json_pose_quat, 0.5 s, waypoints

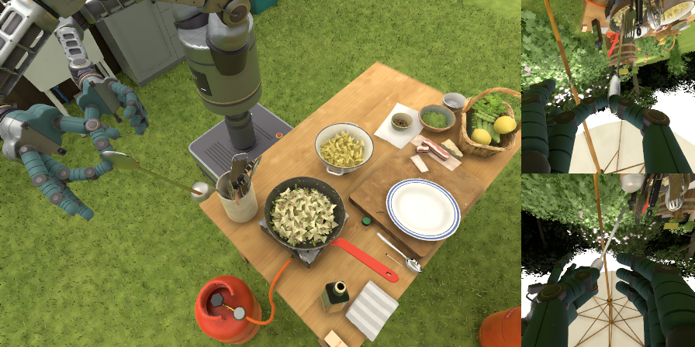R 616 379 472, 7 100 0, -100 7 0, 35, tips 0 -33 232, 37 30 235, 0 30 235, -37 30 235. L 710 557 561, -46 84 -29, -89 -42 18, 0, tips 0 15 229, 37 -124 232, 0 -9 231, -37 -125 232. Camera 668 1140 1091, -30 -46 -84, -73 67 -10
{"right": {"position": [0.616, 0.379, 0.472], "rotation": [0.517, -0.483, 0.516, 0.483], "gripper": 0.035, "thumb": [0.000, -0.033, 0.232], "index": [0.037, 0.030, 0.235], "middle": [0.000, 0.030, 0.235], "ring": [-0.037, 0.030, 0.235]}, "left": {"position": [0.710, 0.557, 0.561], "rotation": [0.254, -0.650, 0.473, 0.538], "gripper": 0.000, "thumb": [0.000, 0.015, 0.229], "index": [0.037, -0.124, 0.232], "middle": [0.000, -0.009, 0.231], "ring": [-0.037, -0.125, 0.232]}}

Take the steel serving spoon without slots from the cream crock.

{"right": {"rotation": [0.517, -0.483, 0.517, 0.483], "index": [0.037, 0.031, 0.234], "middle": [0.000, 0.031, 0.234], "ring": [-0.037, 0.031, 0.234]}, "left": {"position": [0.727, 0.566, 0.647], "rotation": [0.278, -0.588, 0.602, 0.464], "thumb": [0.000, -0.006, 0.219], "middle": [0.000, 0.024, 0.213]}}
